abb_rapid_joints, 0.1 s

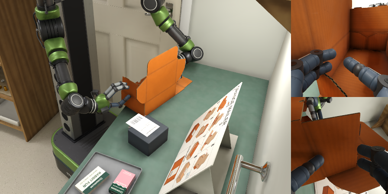R joints 24 -8 70 63 -83 -113, 403 -113 115, 35 91 21, 0 -23 97, 50, tips 0 -32 144, 12 35 146, -12 35 146. L joints 22 16 33 54 -113 -57, 441 131 83, 36 -93 -5, -92 -35 -16, 13, tips 0 15 144, 12 -13 145, -12 -18 146. Torso joints 745. Base. Camera 1133 -834 908, -51 59 -62, 75 67 2
T_ROB_R: MoveAbsJ [24.4,-7.8,69.6,62.6,-82.7,-112.9], vmax, fine, tool0;
T_ROB_R: g_MoveTo 49.8;
T_ROB_R: Set_thumb [0.0,-32.3,144.0];
T_ROB_R: Set_index [11.5,34.6,145.7];
T_ROB_R: Set_middle [-11.5,34.6,145.7];
T_ROB_L: MoveAbsJ [22.5,16.3,32.6,54.5,-113.4,-56.8], vmax, fine, tool0;
T_ROB_L: g_MoveTo 13.5;
T_ROB_L: Set_thumb [0.0,14.7,143.8];
T_ROB_L: Set_index [11.5,-13.5,145.5];
T_ROB_L: Set_middle [-11.5,-18.2,145.8];
Set_torso [745.0];
Set_base [0.0,0.0,0.0];

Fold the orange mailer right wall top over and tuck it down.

T_ROB_R: MoveAbsJ [24.1,-7.4,68.5,62.8,-82.2,-113.3], vmax, fine, tool0;
T_ROB_R: g_MoveTo 19.9;
T_ROB_R: Set_thumb [0.0,-24.6,141.9];
T_ROB_R: Set_index [11.5,26.5,144.7];
T_ROB_R: Set_middle [-11.5,26.5,144.7];
T_ROB_L: MoveAbsJ [22.4,17.8,28.5,53.9,-112.0,-58.9], vmax, fine, tool0;
T_ROB_L: g_MoveTo 16.0;
T_ROB_L: Set_thumb [0.0,16.7,144.8];
T_ROB_L: Set_index [11.5,-15.7,145.4];
T_ROB_L: Set_middle [-11.5,-17.3,145.8];
Set_torso [743.9];
